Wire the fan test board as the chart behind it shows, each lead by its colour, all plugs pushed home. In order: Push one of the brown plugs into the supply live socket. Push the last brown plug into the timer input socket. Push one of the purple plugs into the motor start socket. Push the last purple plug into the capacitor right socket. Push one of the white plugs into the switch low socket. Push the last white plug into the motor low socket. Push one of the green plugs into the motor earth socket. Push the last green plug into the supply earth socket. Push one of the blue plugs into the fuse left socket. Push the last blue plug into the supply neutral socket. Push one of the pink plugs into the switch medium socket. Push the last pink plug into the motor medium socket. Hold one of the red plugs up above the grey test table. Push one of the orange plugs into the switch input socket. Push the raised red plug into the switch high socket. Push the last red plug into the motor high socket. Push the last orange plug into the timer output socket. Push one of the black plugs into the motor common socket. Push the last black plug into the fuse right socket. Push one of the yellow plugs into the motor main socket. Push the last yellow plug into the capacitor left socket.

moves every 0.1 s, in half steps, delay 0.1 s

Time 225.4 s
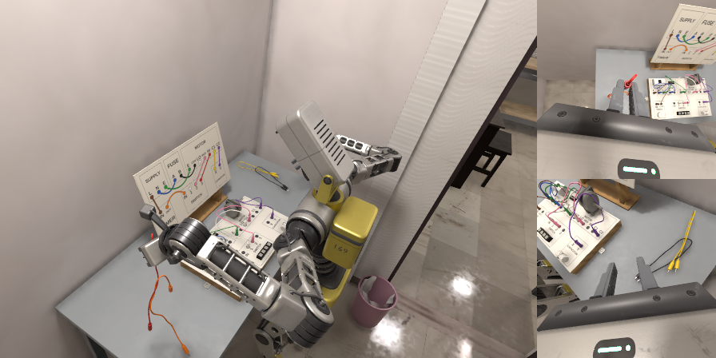C539 R560738567430566474465500594035e658697539 L452666376450574545566500575011e541658332

hold
hold
hold
hold
hold
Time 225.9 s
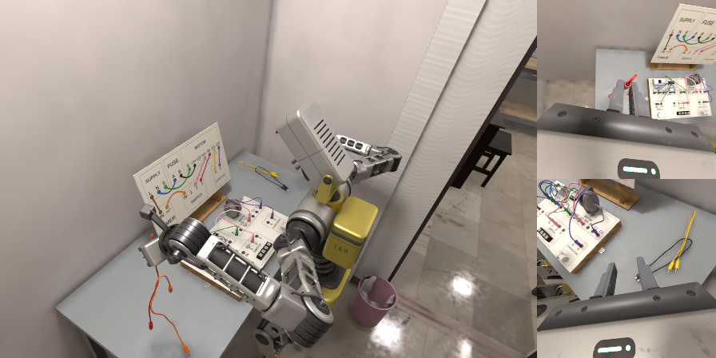C539 R560738567430566474465500594035e658697539 L452666376450574545566500575011e541658332

hold
hold
hold
hold
hold
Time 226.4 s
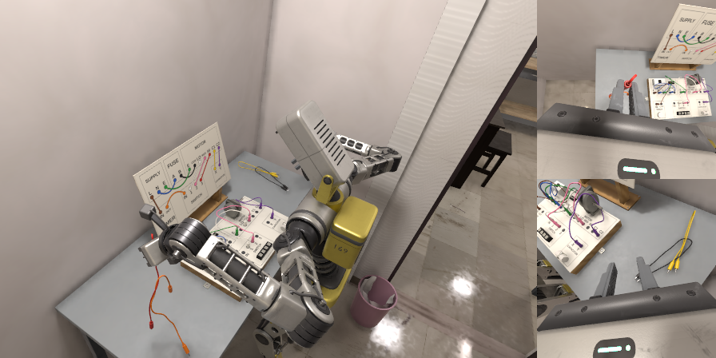C539 R560738567430566474465500594035e658697539 L452666376450574545566500575011e541658332

R493500492500500500509 L501500502
R486500483500498500500 L502500503
R473500465 L504500507
R461502451501496497500 L507502512
R445502435501494497500 L509502516
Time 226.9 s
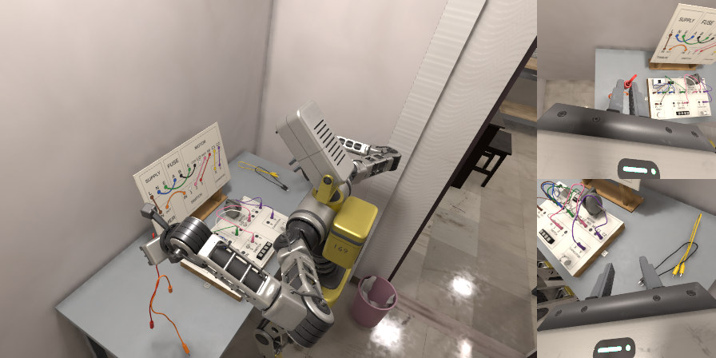C539 R555738560431567472463500593044e656696541 L453667377450574545566500575011e542658332

R434500427502494499500 L511504519
R426500422502494499500 L513504523
R425500423501492497500 L515506526
R426500422499492498500 L514506529
R428502421499494498500 L515506531
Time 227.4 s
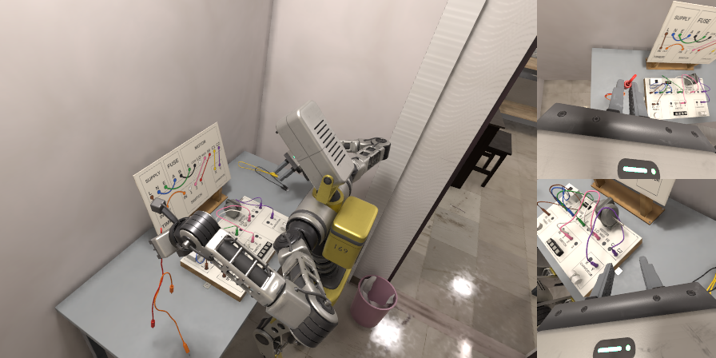C539 R534739537434568468456500590044e644691555 L457668384449574544566500575011e544658333

R430502420502494499500 L518506531
R432500419502494499500 L519506533e503504498
R432500419501494497500 L518506531e494512494
R433500418499494498500e378490543 L516508532e495510496
R437500416500494500500 L516508532
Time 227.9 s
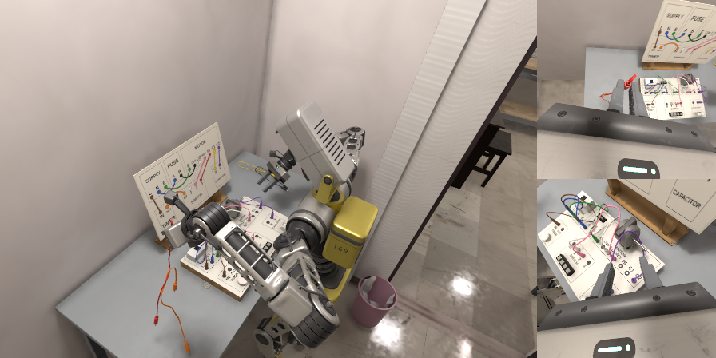C539 R518739518437570465451500587044e615689569 L461670392449574544566500575011e544659332

R444500417502494499500 L518506531
R453502412501494497500 L518506531
R459502406501494497500 L516506532
R463502401501494497500 L516506532
R467500400500494500500 L518506531
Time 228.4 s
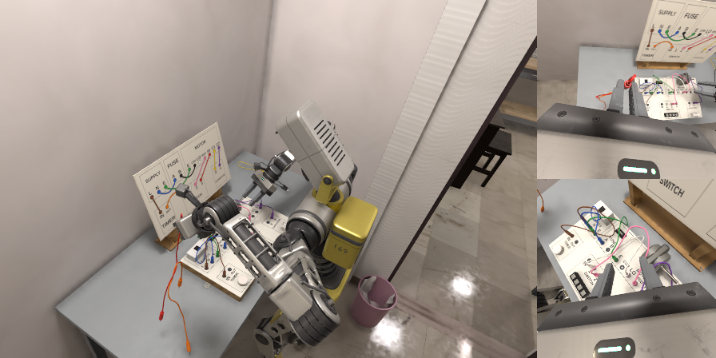C539 R505739493441571462446500584044e581690570 L465671401450574544566500575011e544657333

R470500398500494500500e380510462 L517506530
R470500398501494497500 L516506528
R468500399501494497500 L514506524
R468502399502492499500 L512504521e493500499
R467502400502492499500 L509502516e486506496
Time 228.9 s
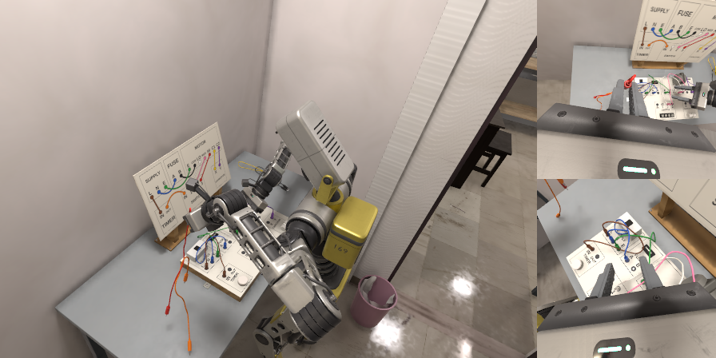C539 R496740466444573460441500581044e551693556 L469673408449574544566500575011e544655334

R467500400502494499500 L507504512e486508496
R467500400501494497500 L505502509e492504498
R467500404502494499500 L504500507e496500500
R468500415500494500500
R473500428500494500500
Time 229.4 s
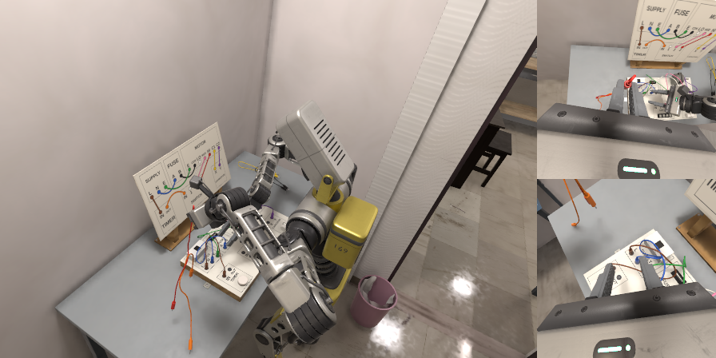C539 R487740440448574458437500577044e532693534 L470673410450574544566500575011e542656334

R482500451
R490500469500498500500
R495500487
hold
R500500500
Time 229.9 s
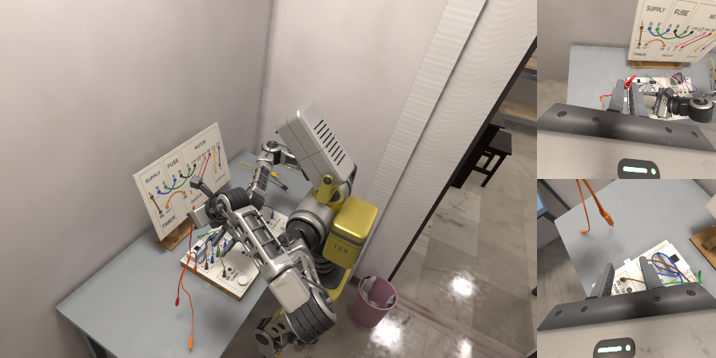C539 R485740433449574457435500576044e528694527 L470673410450574545566500575011e542656334

R500500500
hold
hold
hold
hold
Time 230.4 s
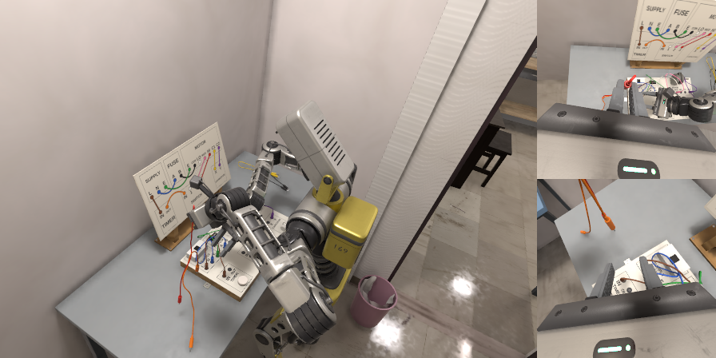C539 R485740433449574457435500576044e528694527 L470673410450574545566500575011e542656334

hold
hold
hold
hold
hold
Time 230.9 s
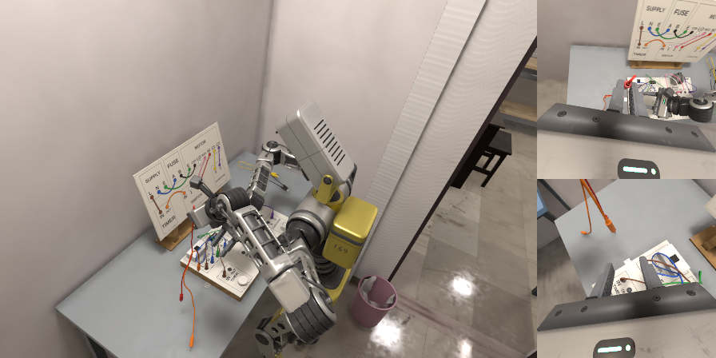C539 R485740433449574457435500576044e528694527 L470673410450574545566500575011e542656334

hold
hold
hold
hold
hold
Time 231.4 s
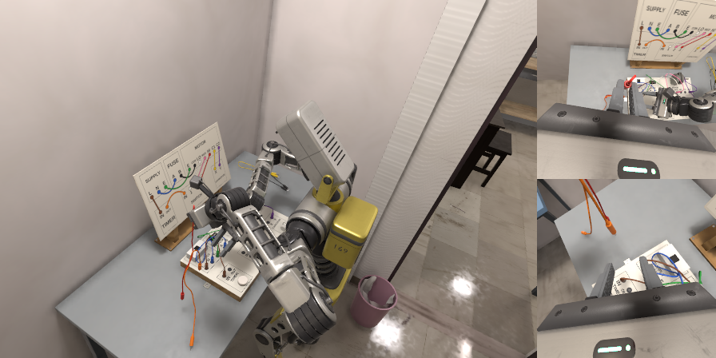C539 R485740433449574457435500576044e528694527 L470673410450574545566500575011e542656334

hold
hold
hold
hold
hold
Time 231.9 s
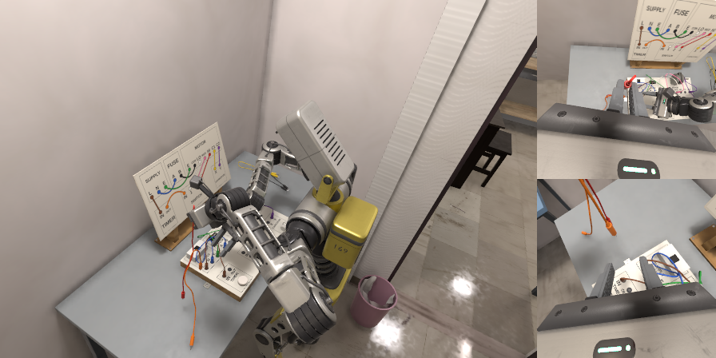C539 R485740433449574457435500576044e528694527 L470673410450574545566500575011e542656334

hold
hold
hold
hold
hold
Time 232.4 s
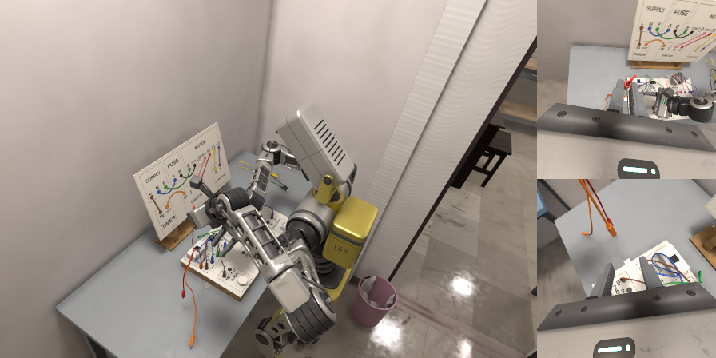C539 R485740433449574457435500576044e528694527 L470673410450574545566500575011e542656334

hold
hold
R499500498500500500491
R495502491502500499500e494486490
R489502481506500499500e488488470
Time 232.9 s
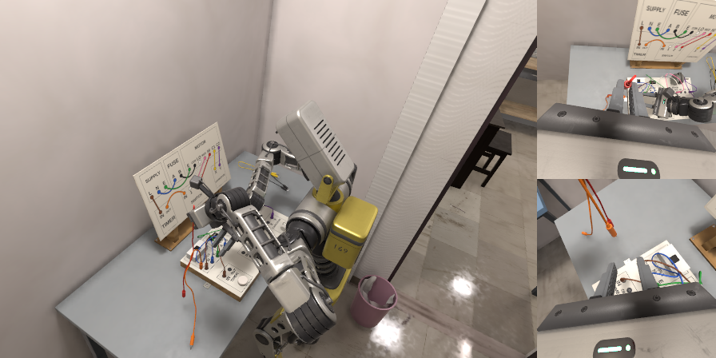C539 R484740432449574457435500576035e528693526 L470673410450574545566500575011e542656334

R479504466511500499500e482490451
R473506456514498497490e478488432
R472506454514500497500e481486433
R471502457511500499500e486488439
R472504467
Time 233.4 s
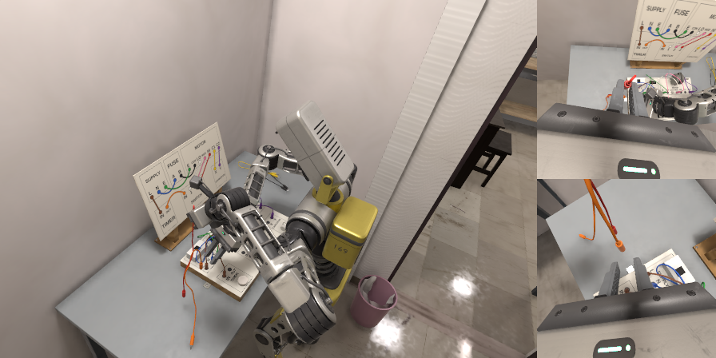C539 R477741421451580465435493576025e523690510 L470674410450574545566500575011e542656334

R475502475
R481502483500500500500
R487500489
R493500495
hold
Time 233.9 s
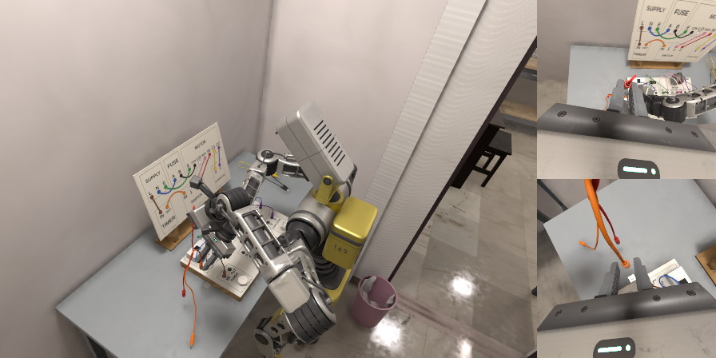C539 R473742417451580466435492575025e522691504 L470673410450574545566500575011e542656334

hold
R500500500500500500474
R500500500
hold
hold
hold
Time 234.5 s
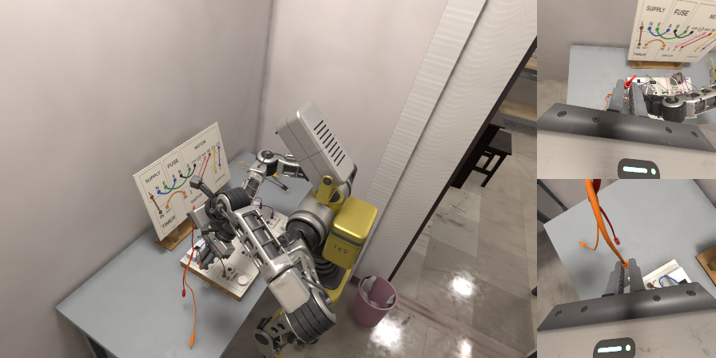C539 R473742417451580466435492575010e522691504 L470673410450574545566500575011e542656334

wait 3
R504498503500504500500 L490498499
R508496507500508500500 L477496499500502500500
R516496512498512501500 L456492499500506500500
R522494515496518500500 L437488499500510500500
R527492519496524500500 L420484497500512500500
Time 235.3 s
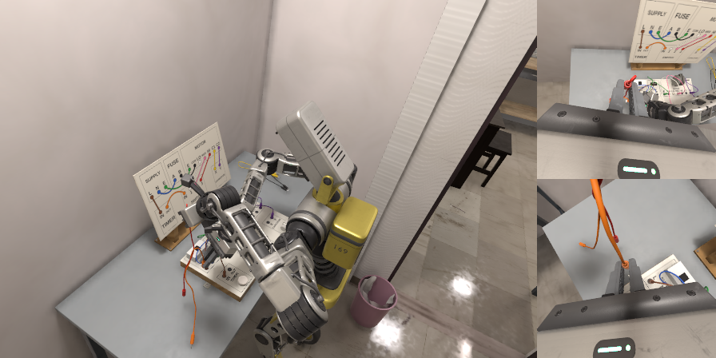C539 R476741419448579469442493581010e522690506 L462672410452574547570500572011e534655334

R531490522496528500500 L410480495501512502500e429490517
R533490523496528500500 L408480495501514502500e430486523
R535490522496528500500 L408480495501514502500
R535490522494528501500 L406482496500512500500
R533490523494528501500 L405480494500512500500
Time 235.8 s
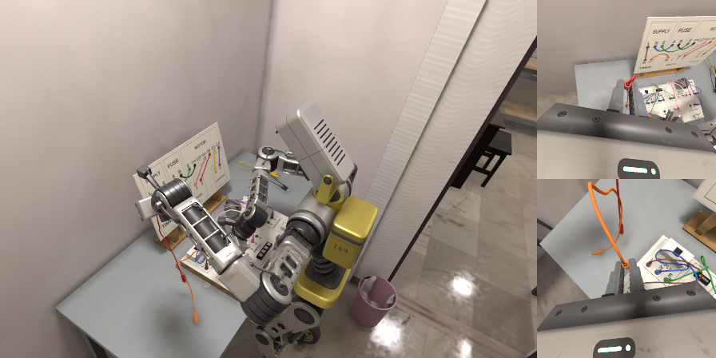C539 R485738425441578480464497593010e523689508 L437667408459574552578500563011e516652341

R531492522497526502500 L406480496501514502500
R526492518498522501500 L408480496499514503500
R518494511498514501500 L416482497499512503500
R511498508498508501500 L427484497501510502500
R506500503500504500500 L449488499501506502500
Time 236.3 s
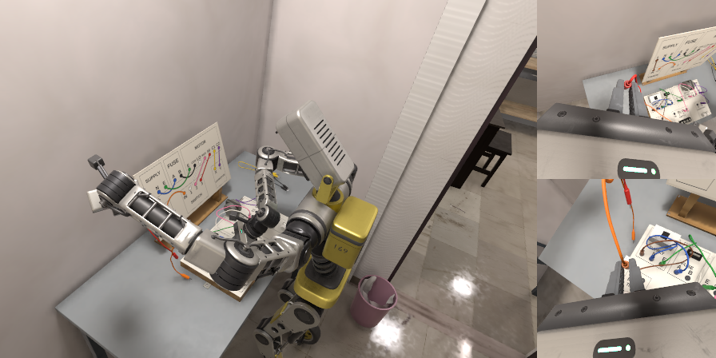C539 R491736429437576488481500598010e523689508 L414662407465574557585500553011e498647357

R503500501500502500500 L469492499
L487496498500502500500e482508513
L495498498e488512502
hold
hold
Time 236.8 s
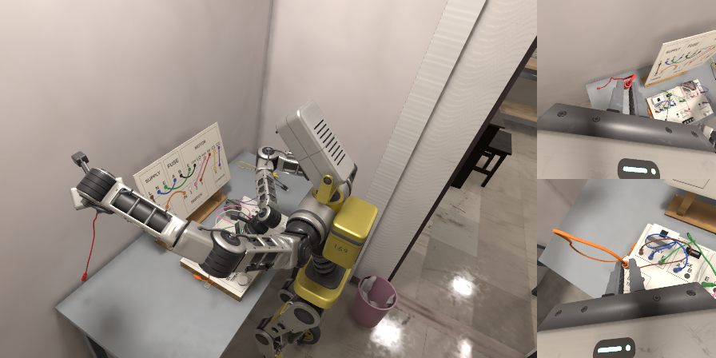C539 R491736429437577488482500598010e523689508 L410661407466574558586500551011e494648361

hold
hold
hold
hold
hold
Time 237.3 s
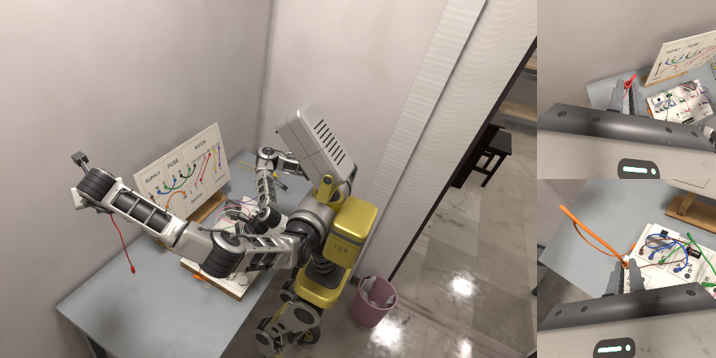C539 R491736429437577488482500598010e523689508 L410661407466574558586500551011e494648361

hold
hold
hold
hold
hold
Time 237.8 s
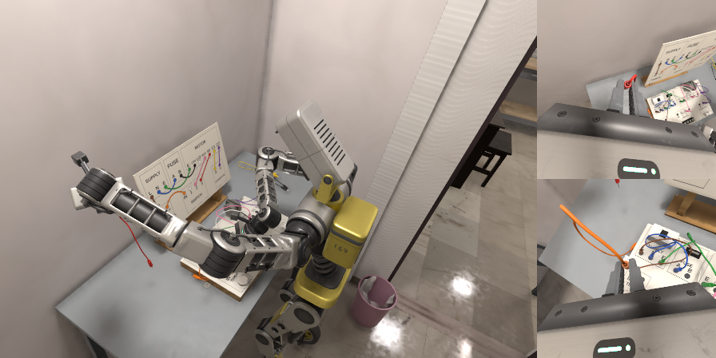C539 R491736429437577488482500598010e523689508 L410661407466574558586500551011e494648361

hold
hold
hold
hold
hold
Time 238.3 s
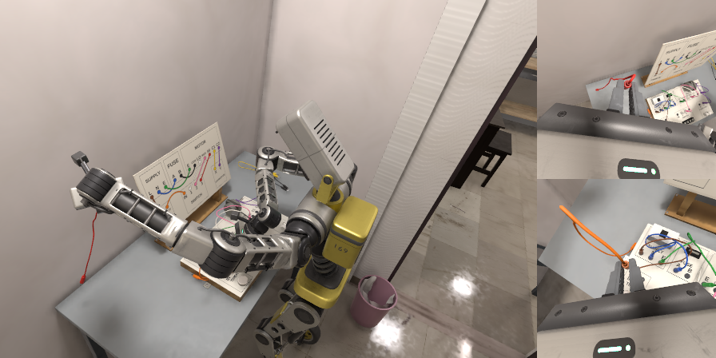C539 R491736429437577488482500598010e523689508 L410661407466574558586500551011e494648361

hold
hold
hold
hold
hold
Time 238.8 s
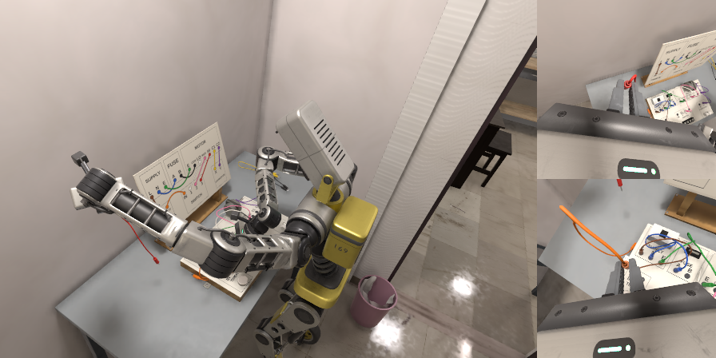C539 R491736429437577488482500598010e523689508 L410661407466574558586500551011e494648361

hold
hold
hold
hold
hold
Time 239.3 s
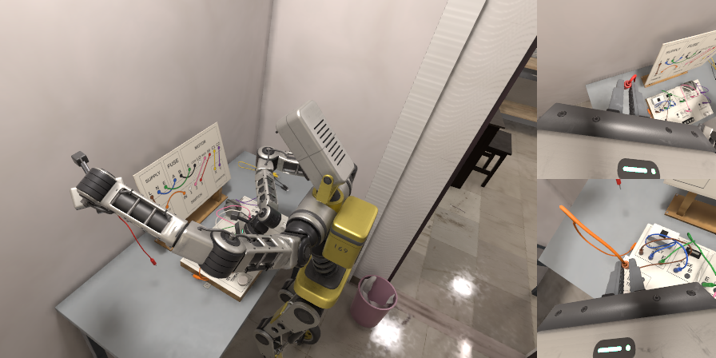C539 R491736429437577488482500598010e523689508 L410661407466574558586500551011e494648361

hold
hold
hold
hold
hold
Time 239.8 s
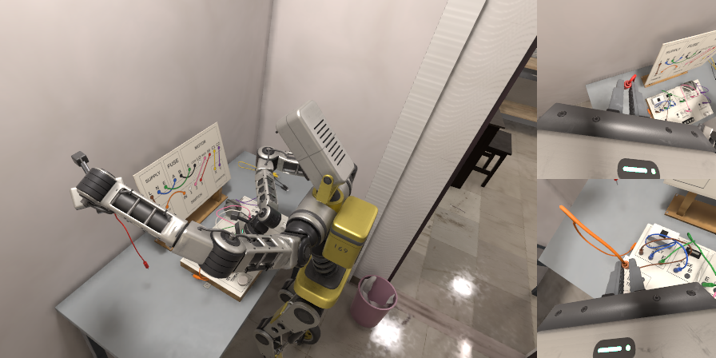C539 R491736429437577488482500598010e523689508 L410661407466574558586500551011e494648361

hold
hold
hold
hold
hold
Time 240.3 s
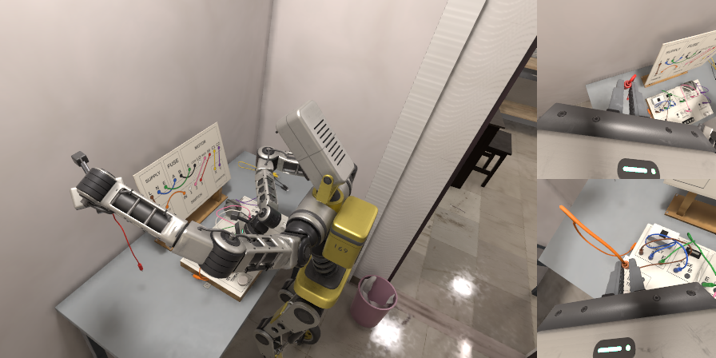C539 R491736429437577488482500598010e523689508 L410661407466574558586500551011e494648361

hold
hold
hold
hold
hold
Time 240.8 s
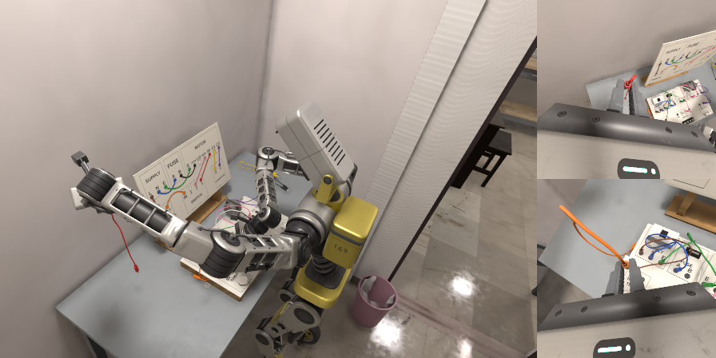C539 R491736429437577488482500598010e523689508 L410661407466574558586500551011e494648361

hold
hold
hold
hold
hold
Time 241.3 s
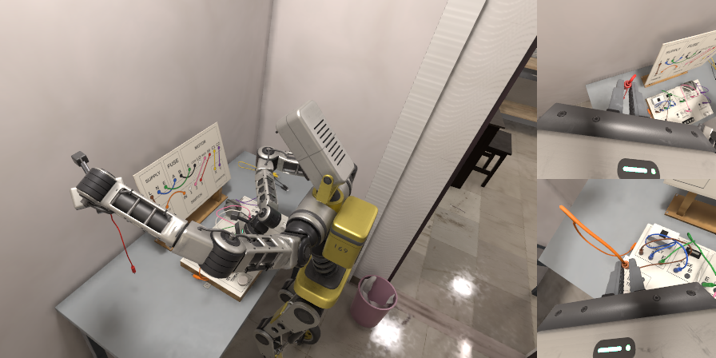C539 R491736429437577488482500598010e523689508 L410661407466574558586500551011e494648361

hold
hold
hold
hold
hold
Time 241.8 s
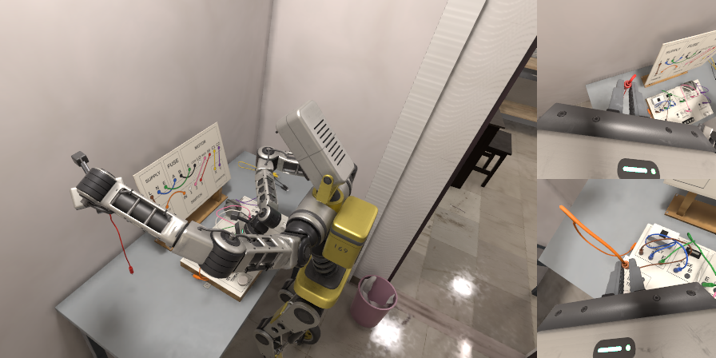C539 R491736429437577488482500598010e523689508 L410661407466574558586500551011e494648361

hold
hold
hold
hold
hold
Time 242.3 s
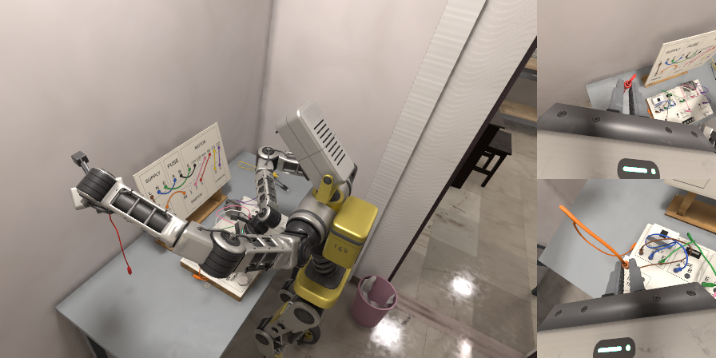C539 R491736429437577488482500598010e523689508 L410661407466574558586500551011e494648361

hold
hold
hold
hold
hold
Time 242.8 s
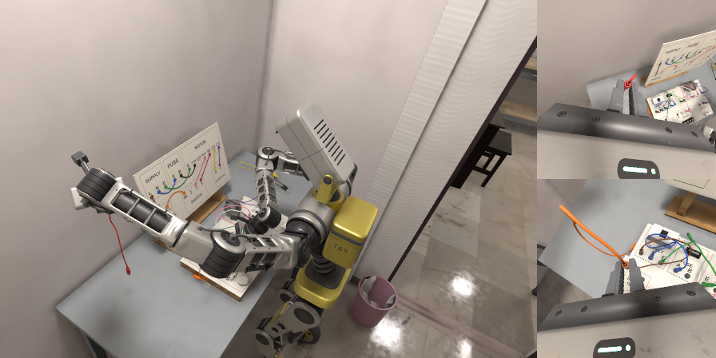C539 R491736429437577488482500598010e523689508 L410661407466574558586500551011e494648361

hold
hold
hold
hold
hold
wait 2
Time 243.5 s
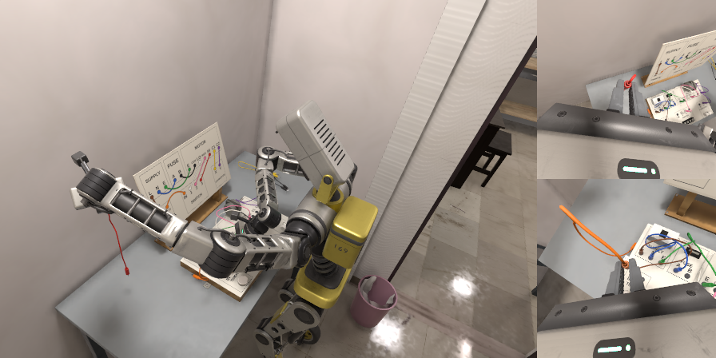C539 R491736429437577488482500598010e523689508 L410661407466574558586500551011e494648361

hold
R495490498500498500500 L505502497
R487476498500494500500 L512504493500502500500
R476454495500490500500 L520506487500506500500
R466434489500486500500e502468508 L529508479500508500500
R455418486500480500500e504458507 L540512473500510500500
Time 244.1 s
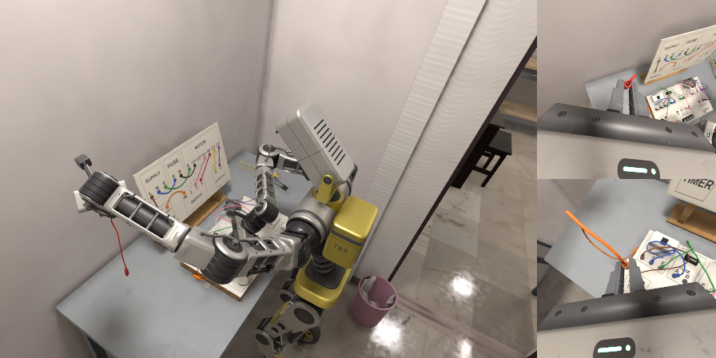C539 R485725428438577483473500596010e523685509 L415663404468574559588500547011e496650356

R451408486499478503500 L549514468500512500500
R449402487499478503500 L552516466500512500500
R448400485499478503500 L555516467500514500500
R450402484498476501500 L556518464499514498500
R450402484498476501500 L556518464499514498500
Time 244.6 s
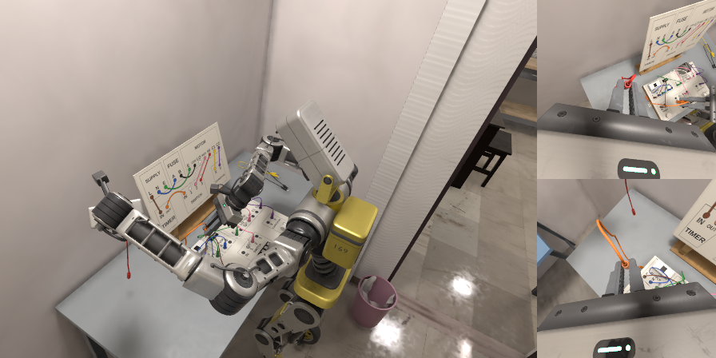C539 R472699424443576469453500588010e524675508 L429667394475574562593501537011e503660344

R448402485499476503500 L554516465499514498500
R450406484499478503500 L556516464499514498500
R455420489499482503500 L556516464499514498500
R461442492499488503500e507472468 L556518464500514500500
R472484500499498503500e504484486 L556518464499514498500
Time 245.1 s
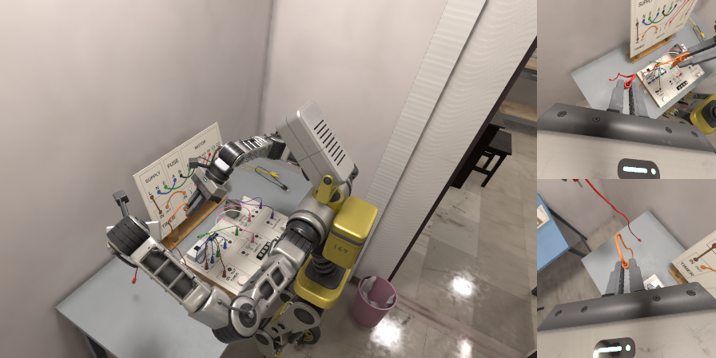C539 R461680421447575461440500580010e525667499 L443671386482574565597501526011e505678337

R483520507498508501500 L552516466499512498500
R494534510500512500500 L537512477499510498500
R500530509500510500500e497506506 L522508486e497524502
R504528507500510500500e498510513 L516506488499504498500e507508496
R505526509500508500500e496508509 L515506489e512504493
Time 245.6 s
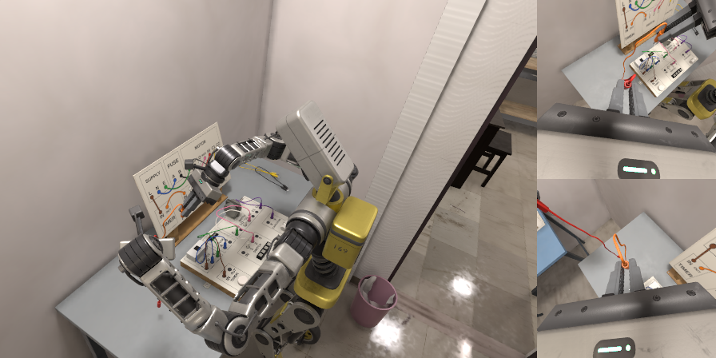C539 R459687423444575465448500585010e525669501 L452674380488574566598500518011e502690337

R504528507500508500500e497510511 L513504490500504500500e512504493
R502528508500508500500 L514506492e513504490
R504526507500508500500 L514504492500504500500e513502490
R508530509500510500500 L516508491500504500500e515502489
R516542516500516500500e496504509 L520514487500506500500e523504487
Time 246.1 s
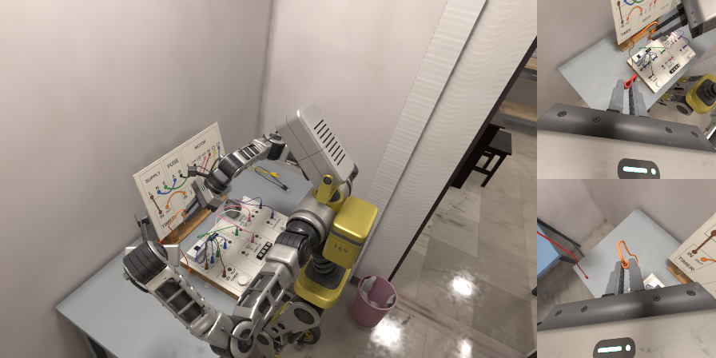C539 R461695425441575470455500589010e524671504 L456676378490574566599500515011e506691335

R526554522502520499500e499518523 L525522484500508500500e530510483
R537562530501524497500e501522530 L527528483500510500500e532514484
R552566540499528498500 L526538485500512500500
R563568547500532500500 L524550486500514500500
R571570549501532497500 L521560488499514498500
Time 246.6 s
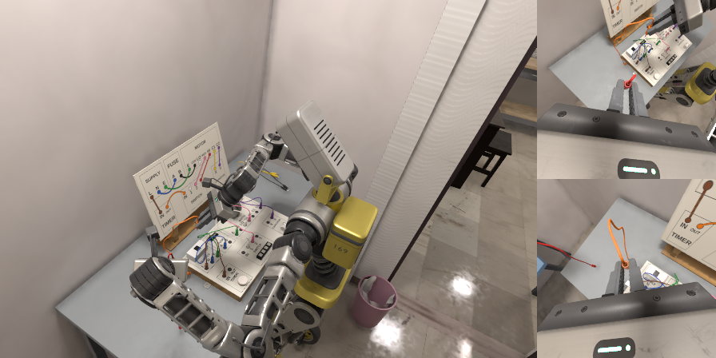C539 R474712435435575485478500598010e525676512 L462686374497574567600501505011e514696332

R574570550501532497500 L517562490499512498500
R575570552501534497500 L517562493500512500500
R575570552501534497500e501520513 L517558493500512500500
R576570549501534497500e499518507 L514548492500510500500
R574570550501532497500e498528501 L510536494500508500500e520508495
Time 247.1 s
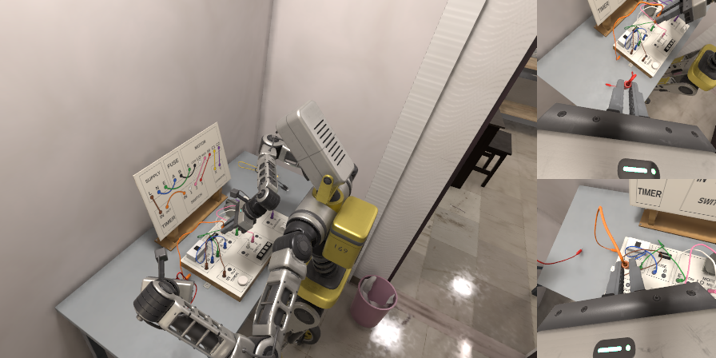C539 R492728447435576503505501600010e525682517 L466700372503574567600500495011e522702330

R573570548501532497500e497538495 L507524496
R566572543501530497500e496540493 L503514498500502500500
R554576534502524499500
R537578525502516499500
R522578515500510500500
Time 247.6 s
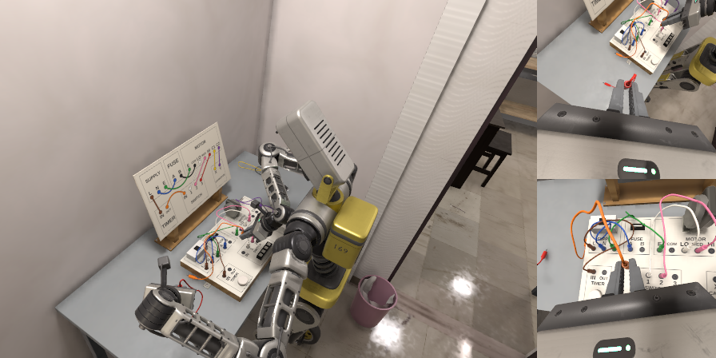C539 R507748457438576518528500596010e524693516 L467704371505574567600500493011e524703329

R510572506
R504560500 L500500500
R502544499e501518493
R500528500
R500514500
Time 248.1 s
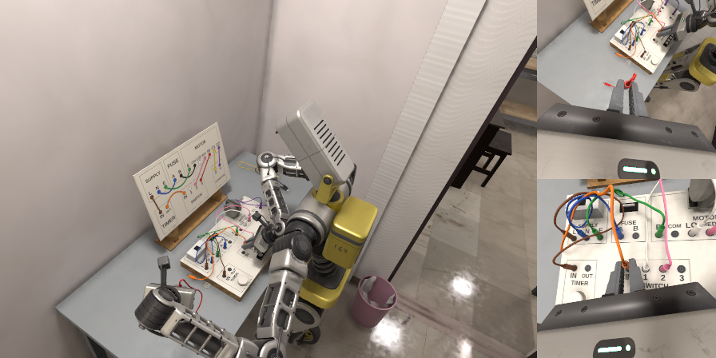C539 R509763458438576519530500595010e525700514 L467704371505574567600500493011e524703329

R500508500
hold
hold
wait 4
R500498500
hold
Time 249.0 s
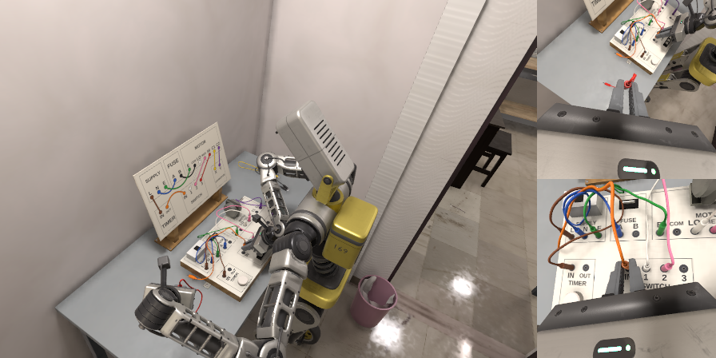C539 R508763458439577519530500595010e525701514 L467703371505574567600500493011e524703329

hold
hold
R500504500500500496500
R500508500498500492500
R500510500
R501510502499500498500
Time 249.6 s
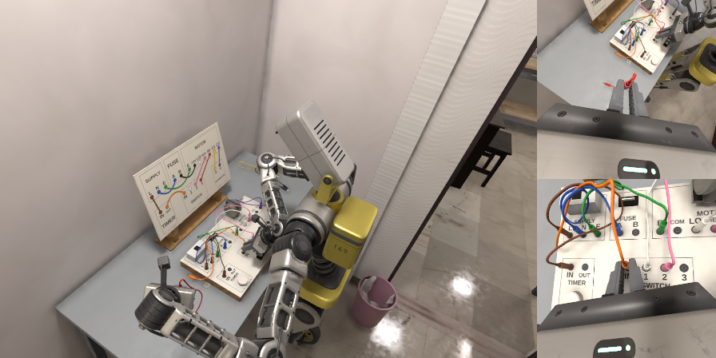C539 R508764458441579519530500595010e525701515 L467703371505574567600500493011e524703329

R500512500
R500512500
R500514500
R501518502
R503520501
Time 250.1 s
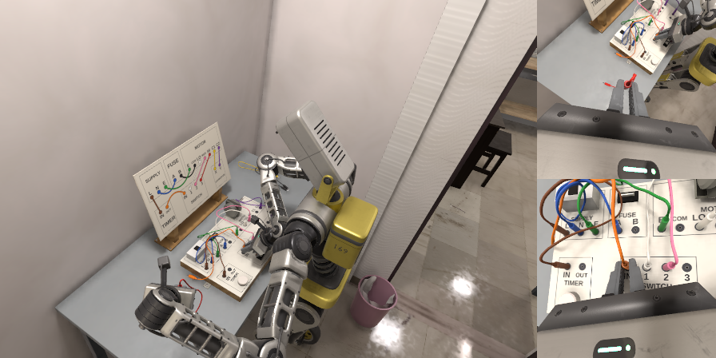C539 R508767458441578518530500595010e525703515 L467703371505574567600500493011e524703329

R503520501
R503522501
R501520502
hold
hold
hold
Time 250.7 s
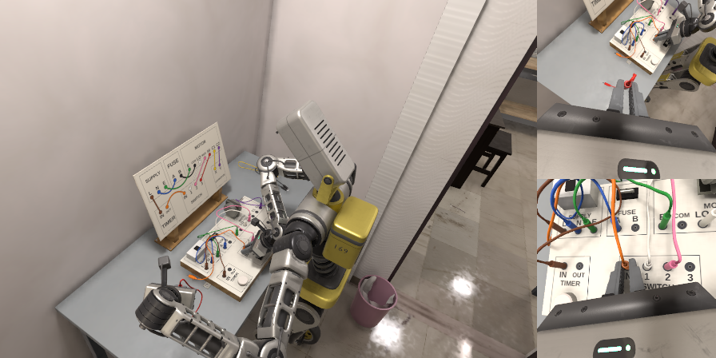C539 R508769458440578519530500595010e525704515 L467704371505574567600500493011e524703329

R503506501
R501498502500500496510e499492503
R503498501500500496507e498490501
hold
R500498500
hold
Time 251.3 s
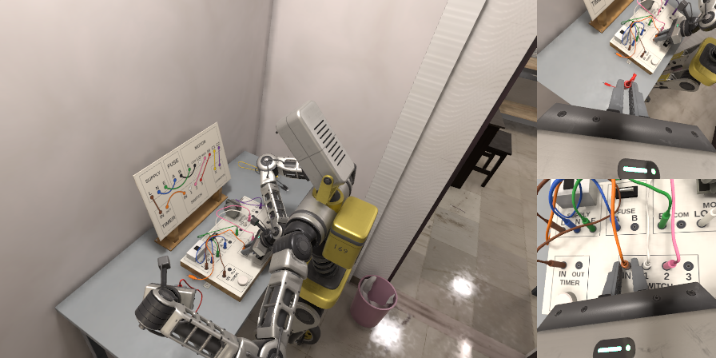C539 R509768458442579519530500595017e525703515 L467703371505574567600500493011e524703329

R500492500
R503482498
R508468498
R508454498500500500518
R508434498500498500500
